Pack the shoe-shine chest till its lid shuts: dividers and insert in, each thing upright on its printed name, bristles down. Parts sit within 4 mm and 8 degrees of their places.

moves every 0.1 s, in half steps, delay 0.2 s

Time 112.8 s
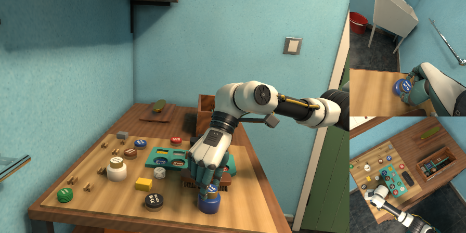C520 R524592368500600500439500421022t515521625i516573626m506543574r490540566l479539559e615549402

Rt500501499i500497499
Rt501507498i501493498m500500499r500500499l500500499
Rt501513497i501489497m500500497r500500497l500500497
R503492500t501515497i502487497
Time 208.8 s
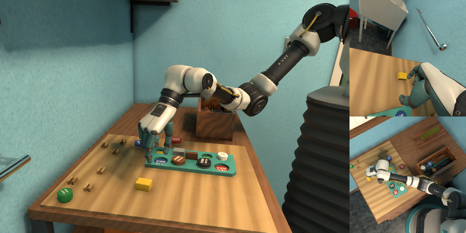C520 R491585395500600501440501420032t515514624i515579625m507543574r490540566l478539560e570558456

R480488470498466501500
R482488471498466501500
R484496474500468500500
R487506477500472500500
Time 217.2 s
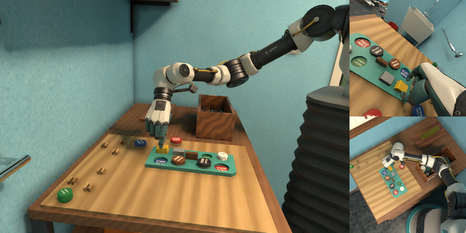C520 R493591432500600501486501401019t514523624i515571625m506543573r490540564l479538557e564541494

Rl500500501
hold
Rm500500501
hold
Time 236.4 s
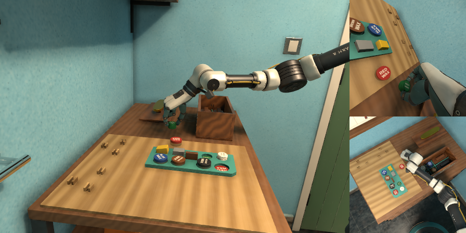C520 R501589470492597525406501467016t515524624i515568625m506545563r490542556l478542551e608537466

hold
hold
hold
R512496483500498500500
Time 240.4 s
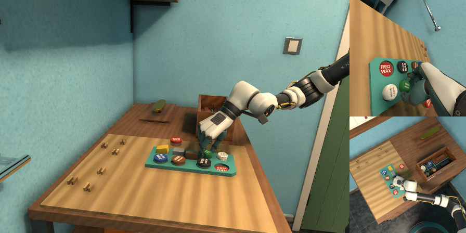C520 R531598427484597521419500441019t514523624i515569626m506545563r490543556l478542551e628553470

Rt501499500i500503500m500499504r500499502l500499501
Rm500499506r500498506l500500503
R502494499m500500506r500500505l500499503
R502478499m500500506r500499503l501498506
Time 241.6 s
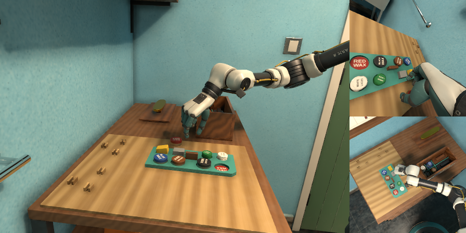C520 R517585442492599510419500441023t515520624i515574626m506544574r490541565l478539559e617537479

R457504545489500493500
R478518523495500497500
R494522508499500498500
R503514503
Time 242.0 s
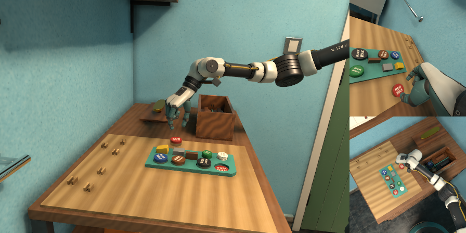C520 R506585454499600500419500441023t515520624i515574626m506544574r490540566l479539559e606532469

hold
hold
hold
hold
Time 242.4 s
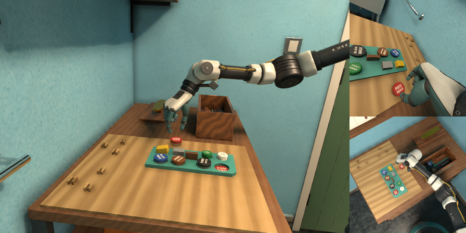C520 R505588454500600500420500441023t515520624i515574626m506544574r490540566l479539559e603533464

hold
R506496498
R507496499
hold
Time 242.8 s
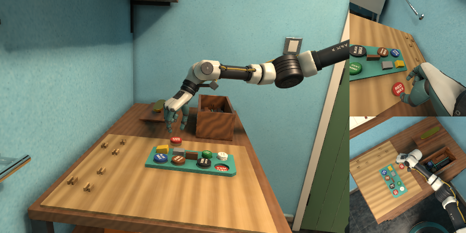C520 R505588454500600500419500441023t515520624i515574626m506544574r490540566l479539559e603533464

hold
hold
R503500497t500490500i500510500
R503506497
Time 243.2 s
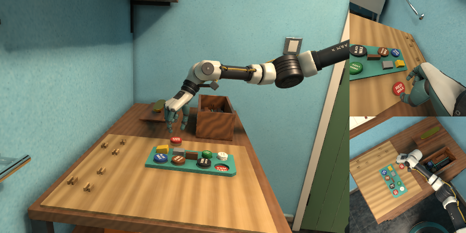C520 R506588455500600500419500441023t515520624i515574626m506544574r490540566l479539559e604533465

R503510497
R504510499
R504508499
R504510499t500499500
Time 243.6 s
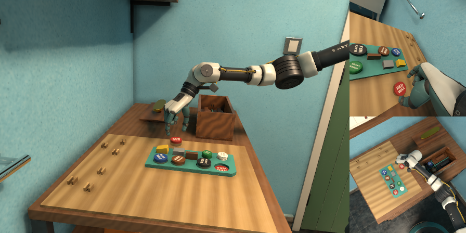C520 R505590454500600500419500441038t515511624i515584626m506544574r490540566l479539559e603534464

R503516500
R504522499
R504524499
R504522499500502500500
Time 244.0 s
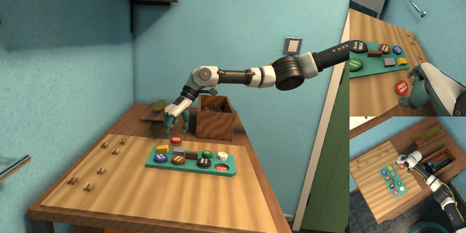C520 R505594455500600500419500441039t515510624i515584626m506544574r490540566l479539559e603534462

R503510497
R506500498500500500500
hold
hold
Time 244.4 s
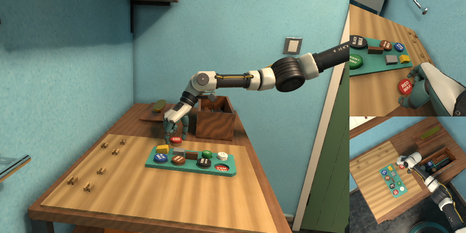C520 R505599454500600500419500441039t515510624i515584626m506544574r490540566l479539559e601535458

hold
hold
Rt500505500i500496500
hold
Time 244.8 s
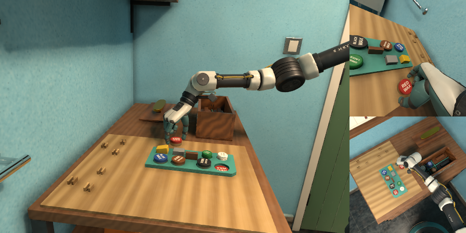C520 R505599454500600500419500441039t515510624i515584626m506544574r490540566l479539559e601535458

Rt500505500i500495500
Rt500504500i500495500
Rt500503500i500495500
Rt500503500i500495500
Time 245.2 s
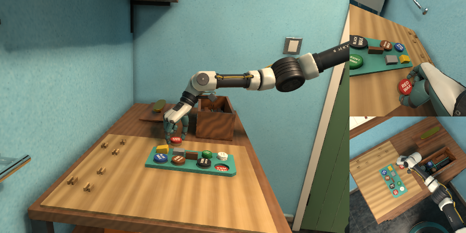C520 R505599454500600500419500441032t515515624i515579626m506544574r490540566l479539559e601535458

Rt500504500i500494500
Ri500494500
Rt501500500i500498500
Rt501505500i501495499m500500499r500500499
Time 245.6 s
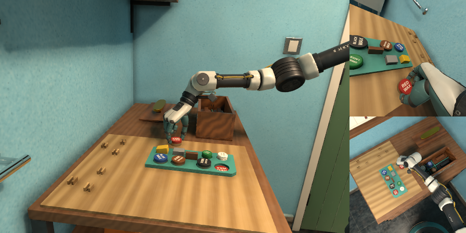C520 R505599454500600500419500441026t515518624i515573626m506544574r490540566l479539559e601535458

Rt501509499i501491498m500500497r500500497l500500498
Rt500512498i501489497l501500497
R504484499m500500497r500500497
R504466499t500513498i501488498m500500497r500500497l501501497
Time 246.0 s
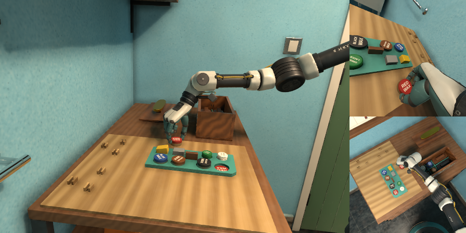C520 R505599454500600500419500441024t515518625i515572625m506544572r490540564l479539558e601535458

R512448493t501513498m500500497
R524436475500496500500m500500497r500500497l500500498
R540442454500492500500m500500497r500501497l500500498
R557464433500488500500
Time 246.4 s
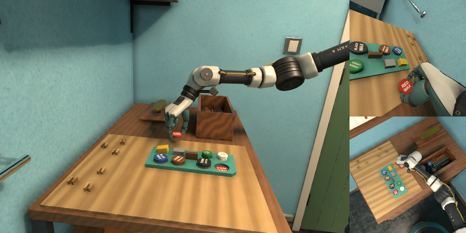C520 R506592453500600500419500441024t514519624i515572626m507544568r490540561l479540555e604535463

R566484420500486500500m500500497r500501498l500501498
R568492416499486498500
R569494413499486498500
R565492416499486498500m500501498r500501498l500501499
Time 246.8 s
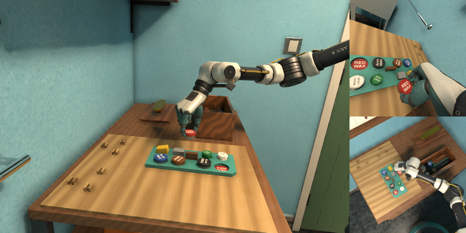C520 R518585438500600501425500434024t514519624i515572626m507544565r490541558l479540552e612534475

R564494417497486500500
R564498417497486500500
R557510428500488500500
R543530445500490500500
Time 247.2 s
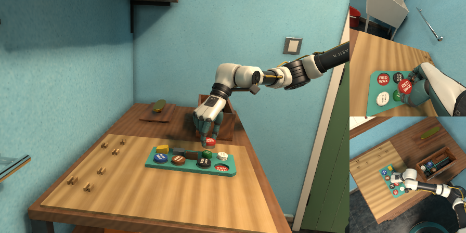C520 R532585420500600500432500426024t514519624i515572626m507545563r490542556l478542551e617538478

R526540466
R513536484
R505524496500498500500
hold
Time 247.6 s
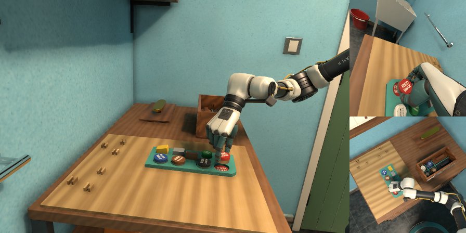C520 R540592410500600500437500423024t514519624i515572626m507545562r490542556l478542551e622548472

R502498499500500500500
hold
hold
hold
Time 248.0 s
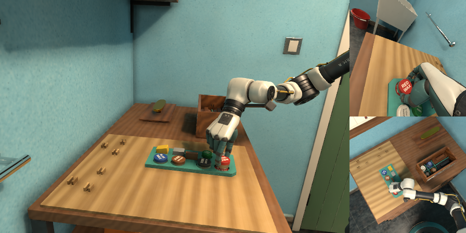C520 R540594410500600500437500422024t514519624i515572626m507545562r490542556l478542551e623550470

hold
R499498498
hold
hold
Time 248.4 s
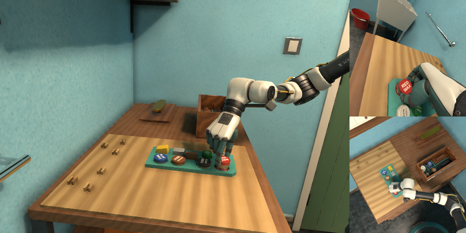C520 R540594410500600500437500422024t514519624i515572626m507545562r490542556l478542551e623550470

hold
R504502499
R506510501502500499500
R503514500
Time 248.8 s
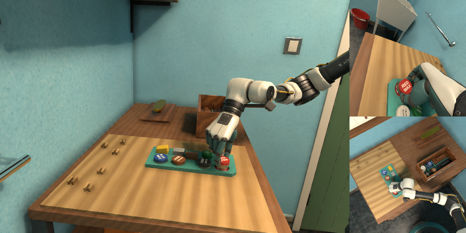C520 R540594410500600500437500422024t514519624i515572626m507545562r490542556l478542551e623550469

R502514499
hold
hold
hold
